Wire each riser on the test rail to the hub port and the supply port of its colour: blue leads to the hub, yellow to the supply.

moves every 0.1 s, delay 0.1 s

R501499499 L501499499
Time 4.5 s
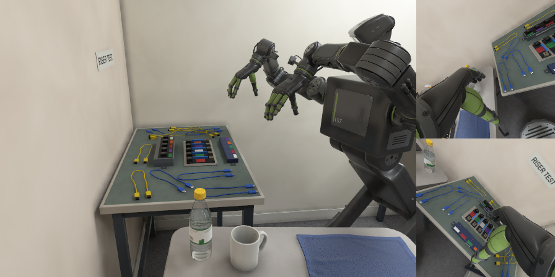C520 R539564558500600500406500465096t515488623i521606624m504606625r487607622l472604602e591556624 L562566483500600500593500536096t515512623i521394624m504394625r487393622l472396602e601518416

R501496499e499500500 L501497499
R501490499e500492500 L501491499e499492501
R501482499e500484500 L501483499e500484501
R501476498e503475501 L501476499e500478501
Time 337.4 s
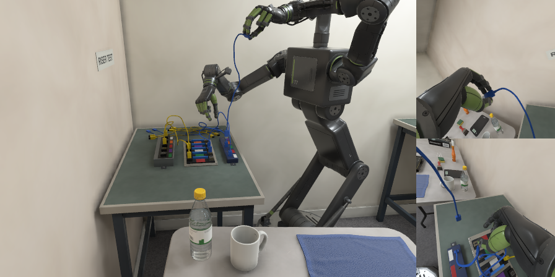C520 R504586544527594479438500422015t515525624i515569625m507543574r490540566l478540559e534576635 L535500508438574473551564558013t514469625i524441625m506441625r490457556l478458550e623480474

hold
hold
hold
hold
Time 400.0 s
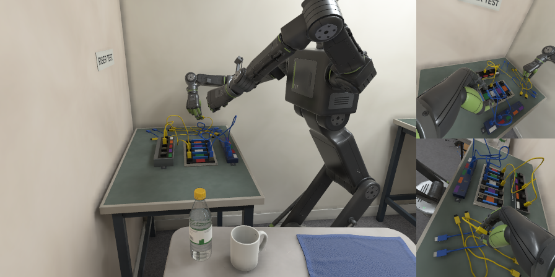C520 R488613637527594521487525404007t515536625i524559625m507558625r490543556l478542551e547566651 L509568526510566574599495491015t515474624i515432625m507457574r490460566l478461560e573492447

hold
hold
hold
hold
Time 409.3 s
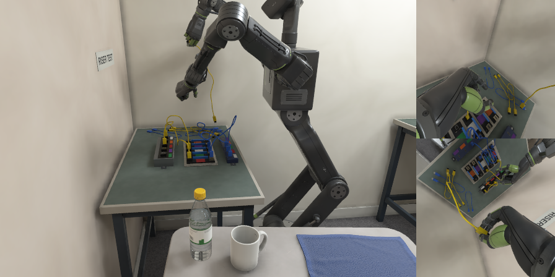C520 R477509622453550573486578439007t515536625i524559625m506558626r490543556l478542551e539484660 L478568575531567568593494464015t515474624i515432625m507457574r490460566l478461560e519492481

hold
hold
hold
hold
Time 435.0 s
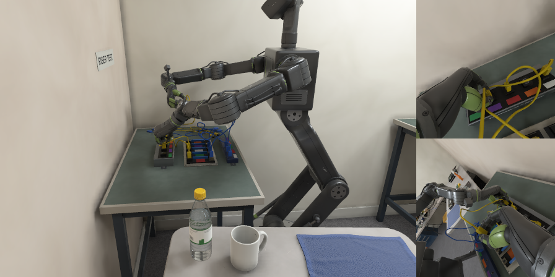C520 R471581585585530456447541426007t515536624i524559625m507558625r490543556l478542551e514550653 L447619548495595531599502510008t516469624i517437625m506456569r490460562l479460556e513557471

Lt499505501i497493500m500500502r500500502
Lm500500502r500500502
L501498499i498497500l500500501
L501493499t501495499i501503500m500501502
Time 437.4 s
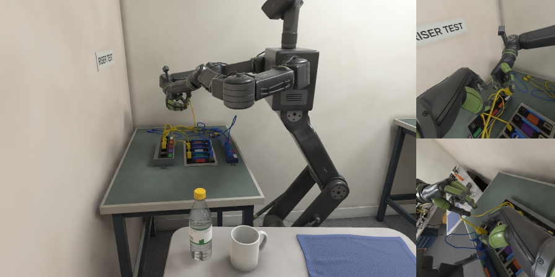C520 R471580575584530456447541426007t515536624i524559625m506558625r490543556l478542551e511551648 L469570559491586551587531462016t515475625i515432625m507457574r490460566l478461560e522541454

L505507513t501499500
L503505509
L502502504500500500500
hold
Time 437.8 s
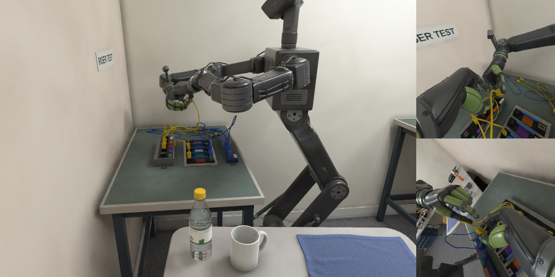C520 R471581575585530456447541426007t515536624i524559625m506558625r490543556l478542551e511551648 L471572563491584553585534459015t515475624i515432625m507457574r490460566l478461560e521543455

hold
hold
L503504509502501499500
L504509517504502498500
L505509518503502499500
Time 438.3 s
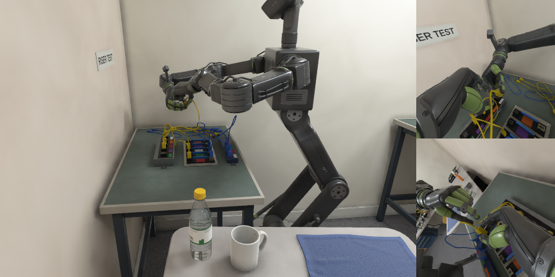C520 R471581575584530456447541426007t515536624i524559625m506558625r490543556l478542551e511551648 L472574566493583555584534459015t515474624i515432625m507457574r490460566l478461560e520546457

L505504513
L504501507501501500500
hold
L501499500500500500500
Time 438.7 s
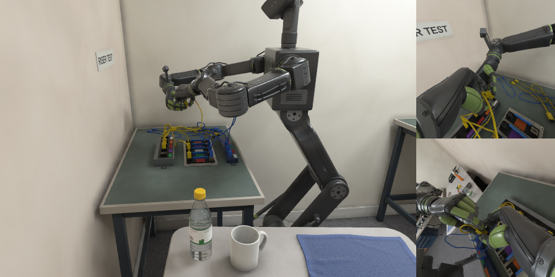C520 R471581575585530456447541426007t515536624i524559625m506558625r490543556l478542551e511551648 L473576571495582557584535458015t515474624i515432625m507457574r490460566l478461560e518548460

L501499500t500495500i500505500
hold
Lt499495500i500505500
Lt500495500i501505500
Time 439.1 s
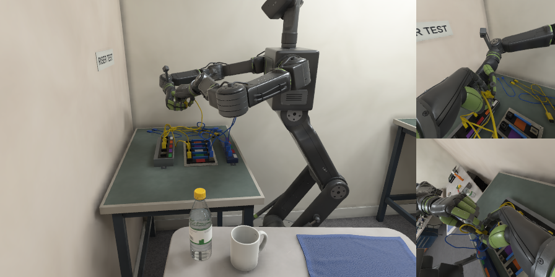C520 R471581575584530456447541426007t515536624i524559625m506558625r490543556l478542551e511551648 L473576570495582557584535458009t515470625i515436625m507457574r490460566l478461560e518548460

Lt500495500i501505500
Rm499493497 Lt500495500i500501500
Lt500495499i500506499
Lt501490497i502511497m500500498r500500497l501500498
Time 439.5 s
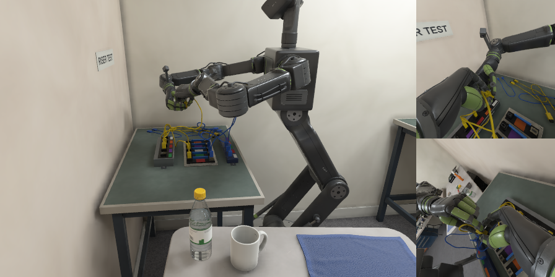C520 R471581575584530456447541426007t515536624i524559625m506558625r490543556l478542551e511551648 L473576570495582557584535458005t515467625i515438626m507457574r490460566l478461560e518548460

Lt501487495i502515495m500500497
Lt501487496i502515495m500500497r500500497l501500497
Lm500500497r500500497
Lm500500497r500500497l501500497
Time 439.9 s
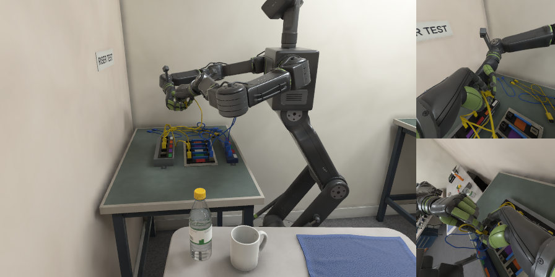C520 R471581575585530456447541426007t515536624i524559625m506558625r490543556l478542551e511551648 L473576570494582557584535458004t515467625i515440626m507456571r490460562l479461556e518548460

Lm500500497r500500497
hold
Lm500500497r500500497l500500498
hold
Lm500500497l500499498
Lm500500497r499499498
hold
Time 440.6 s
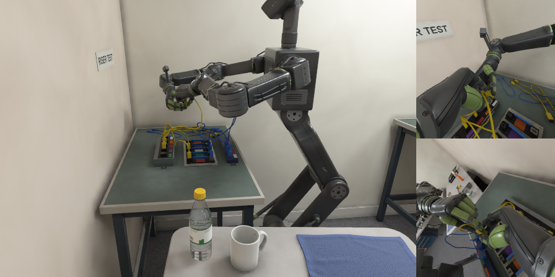C520 R471581575584530456447541426007t515536624i524559625m506558625r490543556l478542551e511551648 L473576570494582557584535458004t515467625i515440626m507456564r490459557l479460552e518548460

hold
Lm500499499r500498499l500499499
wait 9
Ri499495498m500494497
hold
hold
hold
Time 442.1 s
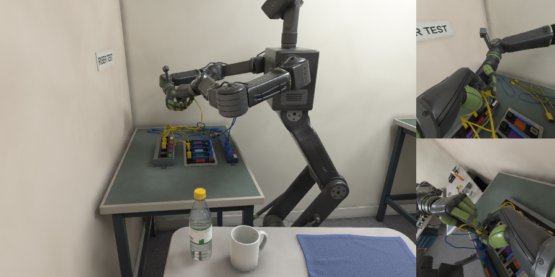C520 R471581575584530456447541426007t515536624i524559625m506558625r490543556l478542551e511551648 L473576570494582557584535458004t515467625i515440626m507455563r490458556l478459551e518548460

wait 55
Ri499494498m500495498
hold
hold
hold
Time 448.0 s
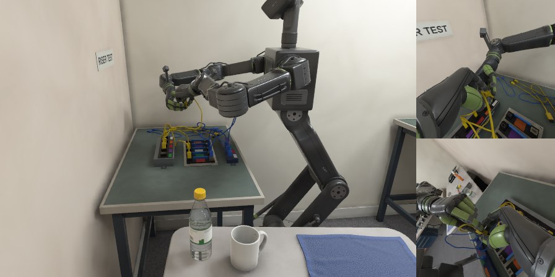C520 R471581575584530456447541426007t515536624i524559625m506558625r490543556l478542551e511551648 L473576570495582557584535458004t515467625i515440626m507455563r490458556l478459551e518548460

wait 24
Rt501509498i499496499m500496499
Rt500503500i500499500m500499500
Rt500499500i500501500m500501500
Rt500497500i500503500m500503500
Rt500494499i500505499m500505499
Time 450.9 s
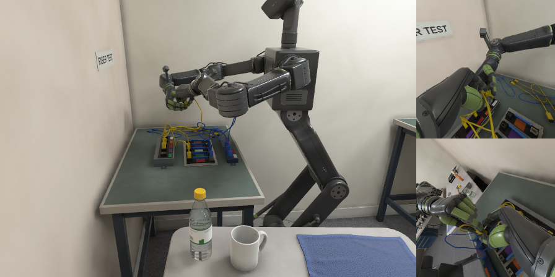C520 R471581575584530456447541426010t515535625i524560625m506560626r490543556l478542551e511551648 L473576570495582557584535458004t515467625i515440626m507455563r490458556l478459551e518548460

Rt500490499i500510500m500509499r500498503l500499501
Rt500492500i500506501m500507500r500498506l501498505
Rl500499504
R500498501l500499503
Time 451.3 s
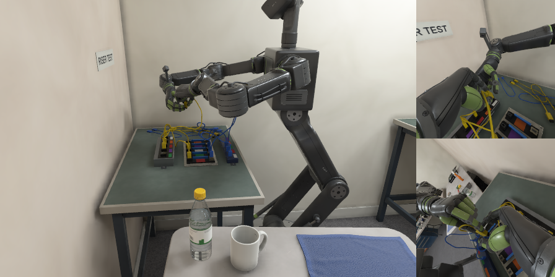C520 R471581575584530456447541426028t514526624i524569626m506568625r490540560l478540554e511551648 L473576570495582557584535458004t515467625i515440626m507455563r490458556l478459551e518548460

R493496504t501500500r500500502l501499504
R486493508r500500502l501499504
R480492511r500500502
R479490513501499501500r500500502 L501496500499499500500
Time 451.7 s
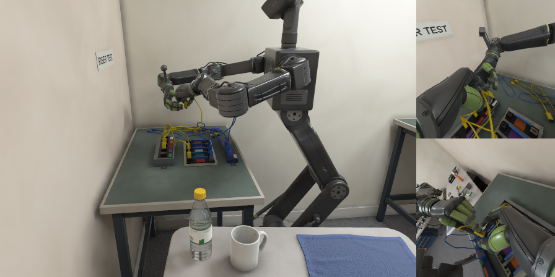C520 R466579577584530456447541426029t515525625i524568626m506569625r490540564l479539558e509549642 L473576570494582557584535458004t515467625i515440626m507455563r490458556l478459551e518548460

R489486513506497504500r500500502l500500501 L501483501496495498500
R501485514512493508500 L502474505492491496500
R508491523517490512500m500499500 L504487514488487495500
R510500530519488514500e502474513 L504510520485484494500
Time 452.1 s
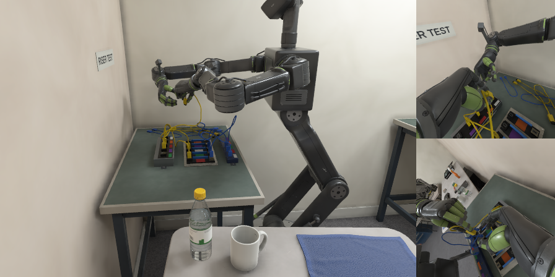C520 R462574584584542466448546428029t515525624i524568626m506569625r490540566l479539560e507541639 L472570571493587549589528464004t515467625i515440626m507455563r490458556l478459551e512542466

R509508534521487516500e504476517 L501532519484483493500
R509512533522486516500 L500546515485483494500
R510517531522486515500 L501552510485483494500
R510520528521485515500 L501552508485484494500
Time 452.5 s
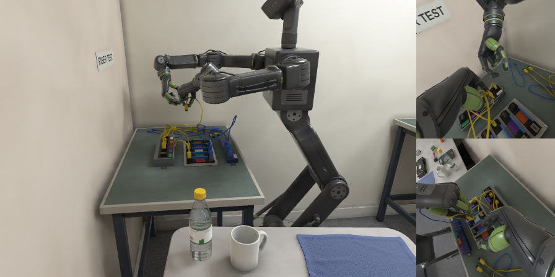C520 R465579600576565499451556434028t515525624i524568626m506568625r490540566l479539560e510532648 L473585578492596527598513483004t515467625i515440626m507455563r490458556l478459551e504545486

R509522524519485514500 L501552506485484494500
R508522518516487512500 L501549505486485494500
R506520511512490509500 L501540503489488495500
R504515504508493506500 L501531502493491497500
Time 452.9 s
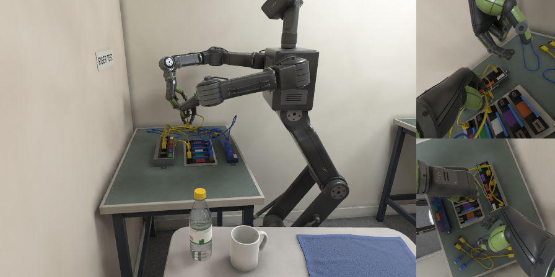C520 R467589611559574532452564440028t515525624i524568626m506568625r490540566l479539560e512530653 L473607580498600505600502504004t515467625i515440626m507455563r490458556l478459551e502552503

R502507500504496503500 L500523500
L501516499499499500500
L501508498
L501503499
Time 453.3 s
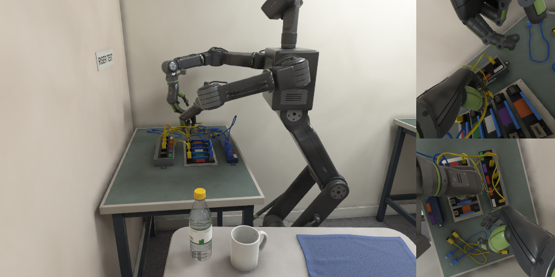C520 R467592612554574539453565441028t515525624i524568626m506568625r490540566l479539560e512531653 L473617580500600500600500509004t515467625i515440626m507455563r490458556l478459551e503556506

hold
R501499500
hold
hold
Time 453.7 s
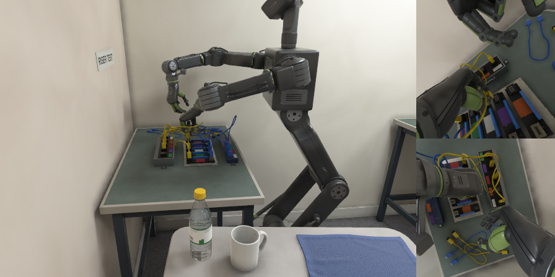C520 R467592612555574539453565440028t515525624i524568626m506568625r490540566l479539560e512531653 L473617580500600500600500509004t515467625i515440626m507455563r490458556l478459551e503556506

hold
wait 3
L501505497505500501500
L501512495510499502500
L502512495
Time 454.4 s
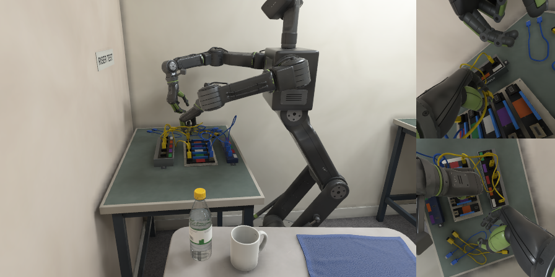C520 R467592612555574538453565440028t515525624i524568626m506568625r490540566l479539560e512531653 L473619580499600505600501509004t515467625i515440626m507455563r490458556l478459551e504558503

L501506498503500500500
L501502500
hold
hold
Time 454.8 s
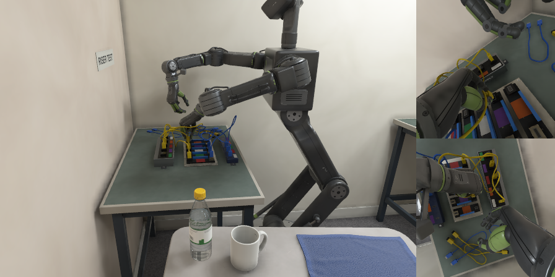C520 R467592612555574539453565441028t515525624i524568626m506568625r490540566l479539560e512531653 L473622579498600510600501510004t515467625i515440626m507455563r490458556l478459551e504559502

L501499499
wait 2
L501500499
L501501500500500501500
L501502500
